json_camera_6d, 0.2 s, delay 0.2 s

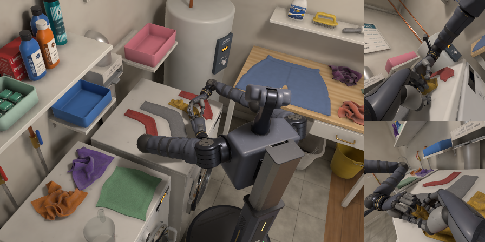R 87 -32 1902, 3 97 -23, -97 -3 -25, 28, tips 15 26 124, 21 69 125, 4 68 125, -13 69 122, -28 70 109. L 94 16 1896, -15 -2 99, 7 100 3, 15, tips 15 -32 124, 21 -62 125, 4 -63 126, -12 -62 122, -28 -64 110. Base. Camera 2224, 6 -70 -71
{"right": {"position": [0.087, -0.032, 1.902], "rotation": [0.247, -0.226, -0.942, -0.969, -0.027, -0.248], "gripper": 0.028, "thumb": [0.015, 0.026, 0.124], "index": [0.021, 0.069, 0.125], "middle": [0.004, 0.068, 0.125], "ring": [-0.013, 0.069, 0.122], "little": [-0.028, 0.070, 0.109]}, "left": {"position": [0.094, 0.016, 1.896], "rotation": [0.986, -0.076, 0.150, 0.072, 0.997, 0.032], "gripper": 0.015, "thumb": [0.015, -0.032, 0.124], "index": [0.021, -0.062, 0.125], "middle": [0.004, -0.063, 0.126], "ring": [-0.012, -0.062, 0.122], "little": [-0.028, -0.064, 0.110]}, "base": [0.000, 0.000, 0.000]}

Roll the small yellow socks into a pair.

{"right": {"position": [0.087, -0.037, 1.901], "rotation": [0.247, -0.212, -0.946, -0.969, -0.030, -0.247], "gripper": 0.041, "thumb": [0.015, 0.019, 0.124], "index": [0.021, 0.076, 0.125], "middle": [0.004, 0.075, 0.125], "ring": [-0.013, 0.076, 0.122], "little": [-0.028, 0.078, 0.109]}, "left": {"position": [0.094, 0.016, 1.896], "rotation": [0.986, -0.076, 0.149, 0.072, 0.997, 0.032], "gripper": 0.017, "thumb": [0.016, -0.030, 0.125], "index": [0.021, -0.062, 0.125], "middle": [0.004, -0.062, 0.126], "ring": [-0.012, -0.062, 0.122], "little": [-0.028, -0.064, 0.110]}, "base": [0.000, 0.000, 0.000]}
